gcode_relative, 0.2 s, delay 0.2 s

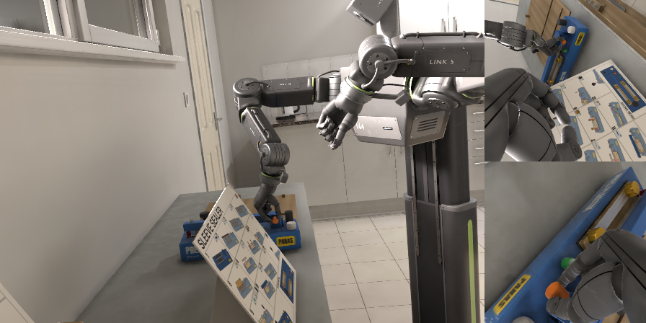R 405 -150 103, -41 0 -91, 83 -40 -38, 5, tips 12 27 104, 13 51 106, 5 38 52, -9 36 47, -18 35 43. L 471 270 367, 57 -2 -82, 34 92 21, 0, tips 15 -31 91, 16 -48 92, 6 -37 62, -8 -34 56, -18 -33 50. Base. Camera 1009 1031 535, -40 -90 -18, -90 42 -13

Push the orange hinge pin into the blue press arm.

T1 G91 G1 X-2.1 Y-3.4 Z0.1 A0.0 B0.0 C0.0 S0.0
